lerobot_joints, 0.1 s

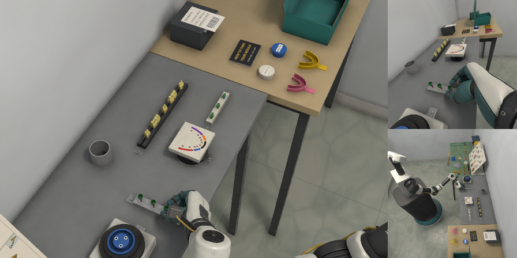R joints 36 -2 78 -59 -93 131, 573 -379 40, 60 -44 -67, -59 -81 1, 9, tips 15 30 125, 15 63 126, 6 44 75, -10 40 66, -22 39 59. Torso joints 277. Base. Camera 610 202 1087, -10 -60 -79, -99 16 0
{"j1.pos": 35.6, "j2.pos": -1.8, "j3.pos": 78.1, "j4.pos": -58.9, "j5.pos": -93.1, "j6.pos": 131.5, "grip.pos": 9, "thumb_x.pos": 14.8, "thumb_y.pos": 29.9, "thumb_z.pos": 124.6, "index_x.pos": 15.2, "index_y.pos": 62.9, "index_z.pos": 125.6, "middle_x.pos": 6.2, "middle_y.pos": 43.9, "middle_z.pos": 74.6, "ring_x.pos": -9.9, "ring_y.pos": 39.9, "ring_z.pos": 66.3, "little_x.pos": -21.7, "little_y.pos": 39.2, "little_z.pos": 59.5, "t1.pos": 277.3, "forward.pos": 0.0, "left.pos": 0.0, "turn_left.pos": 0.0}

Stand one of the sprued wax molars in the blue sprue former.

{"j1.pos": 35.7, "j2.pos": -1.8, "j3.pos": 77.8, "j4.pos": -58.9, "j5.pos": -93.0, "j6.pos": 131.6, "grip.pos": 0, "thumb_x.pos": 14.8, "thumb_y.pos": 35.8, "thumb_z.pos": 124.5, "index_x.pos": 16.2, "index_y.pos": 56.9, "index_z.pos": 125.6, "middle_x.pos": 6.1, "middle_y.pos": 43.9, "middle_z.pos": 74.9, "ring_x.pos": -10.2, "ring_y.pos": 39.9, "ring_z.pos": 66.7, "little_x.pos": -21.2, "little_y.pos": 39.3, "little_z.pos": 60.3, "t1.pos": 277.2, "forward.pos": 0.0, "left.pos": -0.3, "turn_left.pos": 0.0}
